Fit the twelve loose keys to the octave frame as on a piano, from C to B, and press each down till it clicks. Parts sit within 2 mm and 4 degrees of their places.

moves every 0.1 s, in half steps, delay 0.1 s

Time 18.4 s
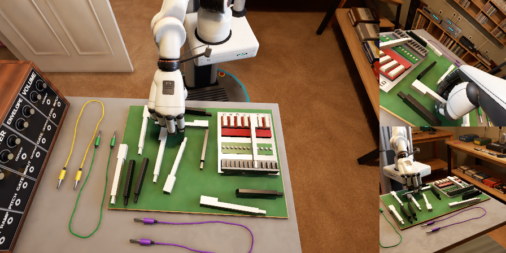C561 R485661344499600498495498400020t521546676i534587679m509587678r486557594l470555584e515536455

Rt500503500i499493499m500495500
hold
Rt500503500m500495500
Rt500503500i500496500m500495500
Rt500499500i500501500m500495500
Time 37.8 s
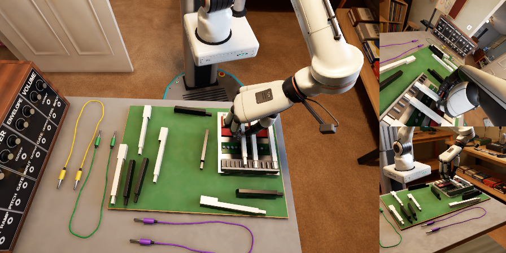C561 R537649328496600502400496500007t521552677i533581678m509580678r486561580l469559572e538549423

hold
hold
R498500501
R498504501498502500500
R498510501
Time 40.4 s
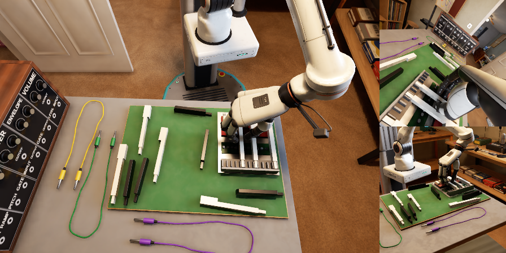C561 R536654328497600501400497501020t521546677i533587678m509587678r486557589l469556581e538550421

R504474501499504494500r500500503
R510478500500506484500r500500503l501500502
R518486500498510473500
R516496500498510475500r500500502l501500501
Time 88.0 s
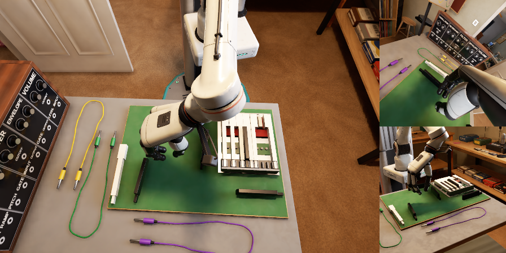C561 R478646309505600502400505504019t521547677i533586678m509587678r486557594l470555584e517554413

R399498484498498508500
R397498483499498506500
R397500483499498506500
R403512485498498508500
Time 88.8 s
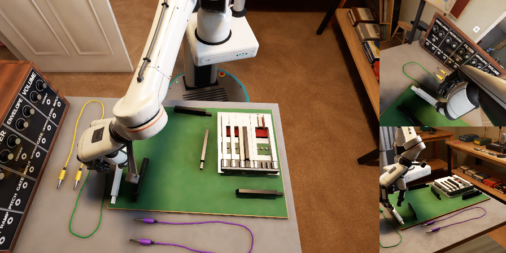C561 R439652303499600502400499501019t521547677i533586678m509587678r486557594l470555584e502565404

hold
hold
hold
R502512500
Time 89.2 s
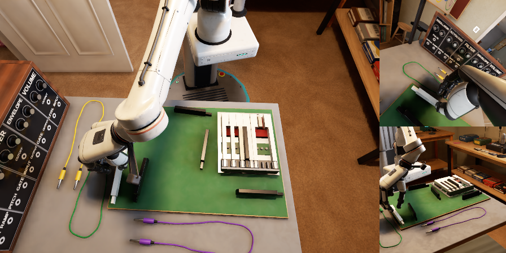C561 R439654302498600501400498501019t521547677i533586678m509587678r486557594l470555584e502565404

R502524500
R501528502
R501522502
R501518502
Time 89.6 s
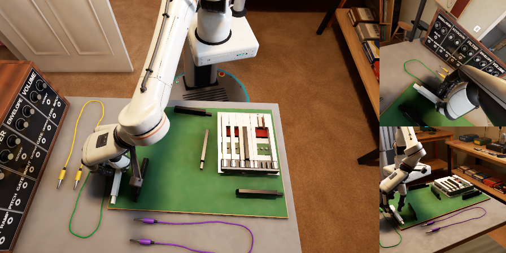C561 R439658302498600501400498501019t521547677i533586678m509587678r486557594l470555584e501566403

R501512502
R501506502
hold
R501498502
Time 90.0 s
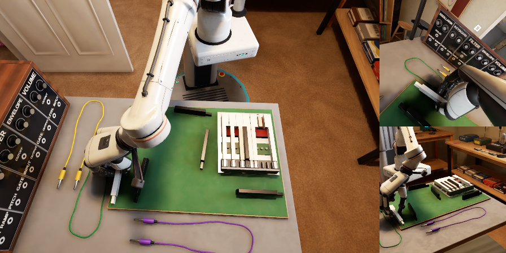C561 R439661302498600501400498501019t521547677i533586678m509587678r486557594l470555584e501567402

hold
Rt500502500i500497500m500497500
Rt500505500i500495500m500494500
Ri500495500
Rt500505500i500494500m500494500
Rt501503499i500498499m500498499
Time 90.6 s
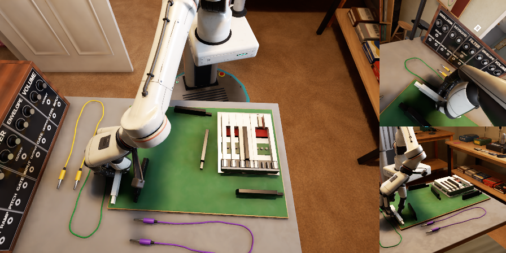C561 R439661302498600501400498501012t521549677i534583679m509583678r486557594l470555584e501567402

Rt501508497i499496498m499496497r500500498l500501498
Rt502515495i499494497m499494496r500500496l501500496
Rt502516495i498493498r500500496l501501496
Rr500500496l501501496
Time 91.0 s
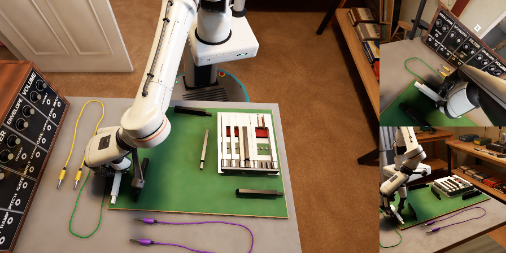C561 R439661302498600501400498501010t521550676i534582678m509582678r486557592l470556582e501567402

Rr500500496l501501496
Rm500493497r500500496
Ri499492497r500501496l500501497
Rr499501496l500501497
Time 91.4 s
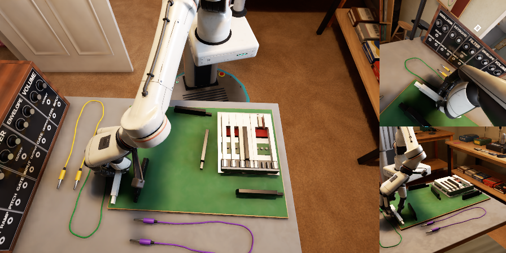C561 R439661302498600501400498501010t521551676i533582678m509582678r487557586l471557577e501567402

R501494502
R501474502t501514496r499501497l500501497
R503448503
R517426506
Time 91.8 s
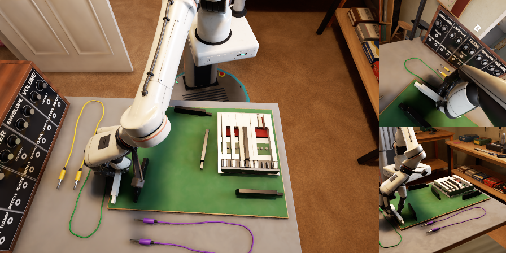C561 R439659302498600501400498501010t521551676i533581678m509581678r486558582l470558574e501567403

R539422509i499493498r500502498l500501499
R567440514
R590466520
R599488524r499502499
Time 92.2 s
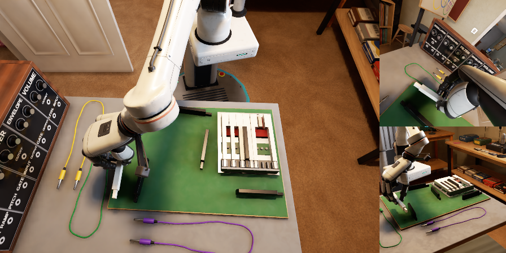C561 R447645304498600500400498501010t521551676i534581678m509582678r486559580l469559572e506560408

R604494523502502499500
R604498523
R604500523
R603500525
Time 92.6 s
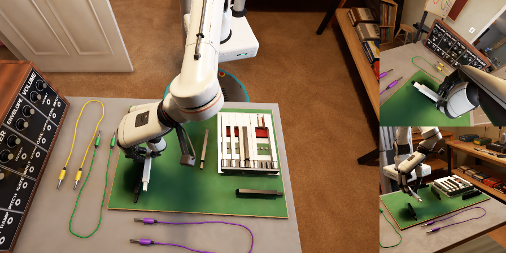C561 R468643309498600501400498502010t521551676i534581678m509582678r485561579l469560572e514554413

R603500525
R605500523
R604500523
R604500523
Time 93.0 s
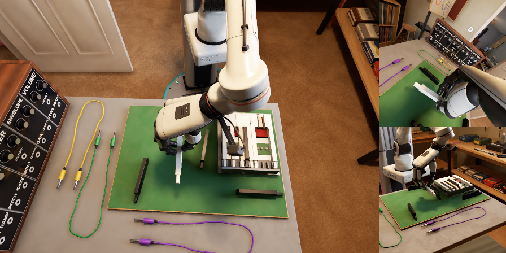C561 R490643314497600501400497502010t521551676i534581678m509582678r485561579l469560572e522551417

R602500522
R604500523500500500500
R602500522
R604500523
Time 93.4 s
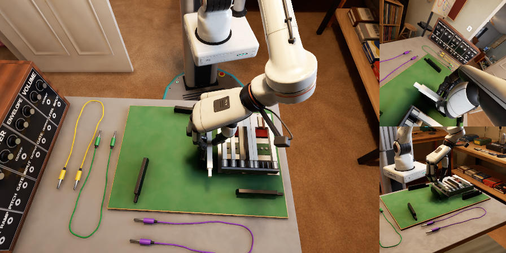C561 R512643318497600501400497502010t521551676i534581678m509582678r485561579l469560572e530549420

R602500522
R599500524
R601502524
R600508522
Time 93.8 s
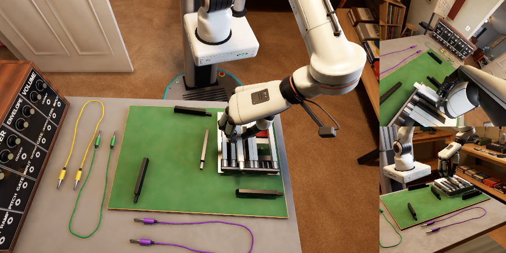C561 R534643323496600500400496502010t521551676i534581678m509582678r485561579l469560572e537550421

R594516521502500499500t502515495m499494498
R557524512
R523528506
R504520501
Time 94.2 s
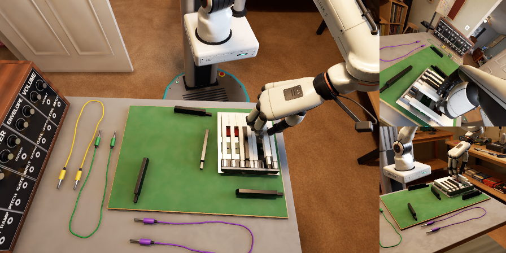C561 R553646327495600501400495502010t521551676i534582678m509582678r485561579l469560572e545553420

hold
hold
hold
hold
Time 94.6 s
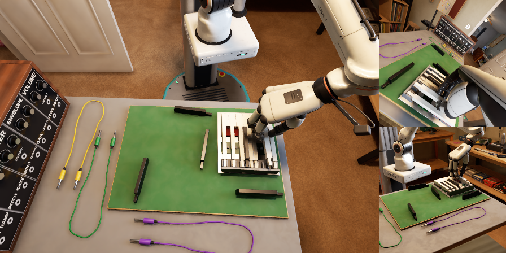C561 R554649327496600501400496502009t521551676i534582678m509582678r485561579l469560572e545554419

hold
R494498501
hold
hold
hold
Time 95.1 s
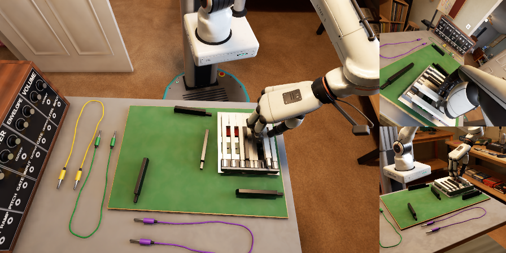C561 R553649327497600502400497502009t521551676i534582678m509582678r485561579l469560572e545554419

R498500501502502500500
R498504501504504501500
R498506501
R500504502
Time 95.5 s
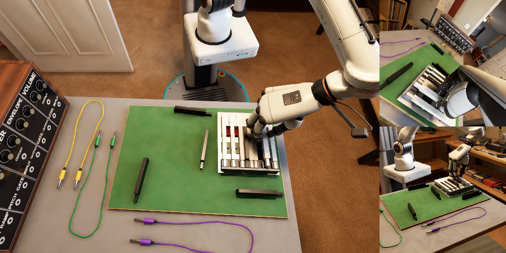C561 R553650327496600503400496504009t521551676i534582678m509582678r485561579l469560572e545554418

R500506502
R500510502
hold
R498500501
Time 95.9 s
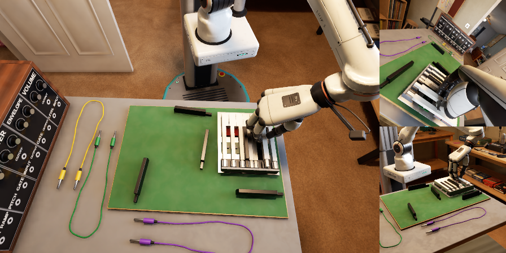C561 R553652327496600504400496504009t521551676i534582678m509582678r485561579l469560572e546555417

hold
Rt502514496i498492497m500493497
Rt502510497i499494498m500495498
Rt501503499i500498499m500498499
Rt500499500i500501500m500501500
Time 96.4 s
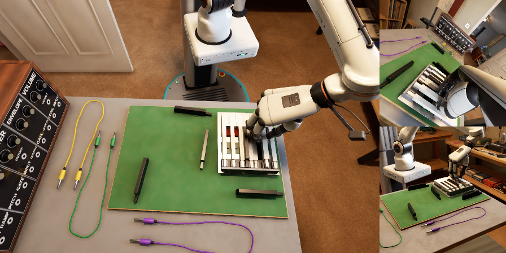C561 R553652327496600503400496504010t521551676i534582678m509582678r485561579l469560572e546555417

Rt500499500i500502500m500502500
Rt500499500i500502500m500502500
Rt500498500i500502500m500502500
Rt500497500i500502500m500503500
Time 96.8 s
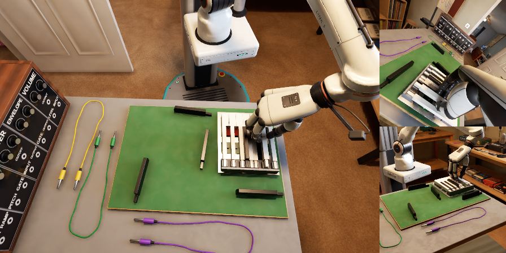C561 R553652327496600503400496504014t521549676i534584678m509584678r485561579l469560572e546555417

Rt500497500i500502500
Rt500497500
R500492502t500497500r501500500l499500500
R500484502500500498500t500497500
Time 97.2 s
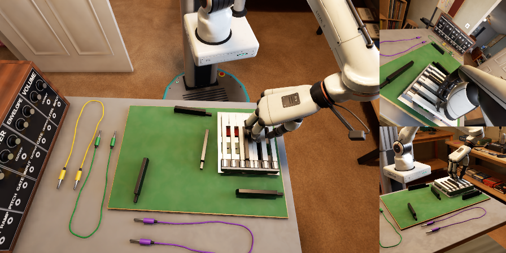C561 R553652327496600503400496504017t521548676i534586678m509587678r485561579l469560572e546555417

R502480500499502494500t500499500i500501500r501499502l500499502
R506480501498504489500t500501501r500498506l500499504
R514486501496506481500r500498505l501497507
R520494501494508472500r499498509l502496506
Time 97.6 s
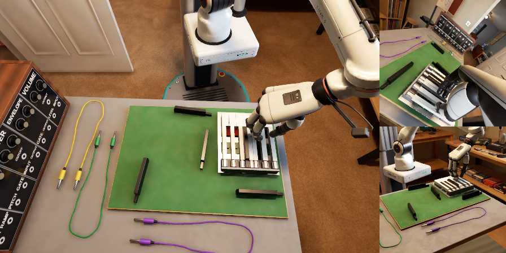C561 R554648327500600503400500505020t521546676i534587678m509587678r486560582l468559574e545554418

R514498501497506479500i500499500l502498506
Rr500499506l501499505
Rr500500503l501500502
Rr500500503l501500502
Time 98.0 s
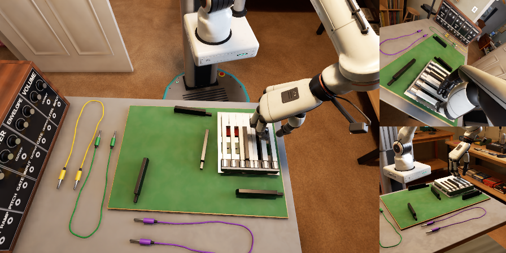C561 R558648327514599500401514509019t521546677i534586678m509587678r486558591l469555582e542552420

R498500501r500500502
R498510501l500500502
R498520501l500500501
R493522502
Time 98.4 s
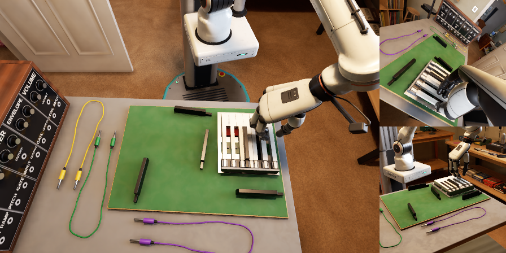C561 R558648327514599501401514509019t521546677i534586678m509587678r486557594l470555584e542552420

R489518503
R489518503
R491522504i500505501
Ri501507502
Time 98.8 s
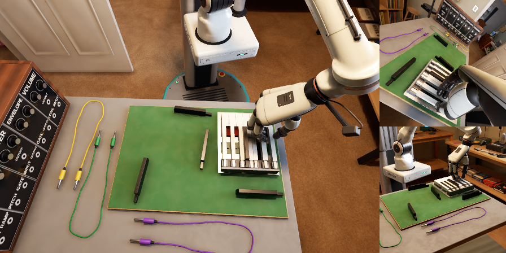C561 R557652327514599500401514509015t521546677i533581676m509585677r486557594l470555585e542552420

Rt501500500i501510503
Ri501512503m501505502
Ri502513504m501506503
R497514505t500502499i501510503m500504502
R495496505i502508503m500503502
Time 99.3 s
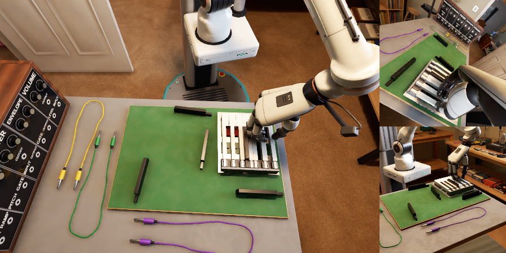C561 R556652326513599500401513509014t522547677i533581676m509584676r486557594l470555585e542552420

R489476503t500501500i502509504m500503503
R461464499501502502500i502507503
R430464493501502506500i500499500m500499500
R411480493500504508500i499496499m500498499
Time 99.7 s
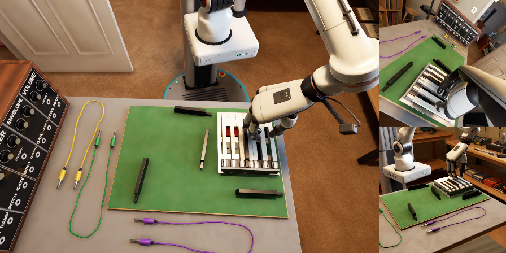C561 R551647326512599501401512510019t521548677i535590680m509587679r486557594l470555585e540551421

R407492492500504508500
R410498491502504509500
R408500490502504511500
R408502490502504511500
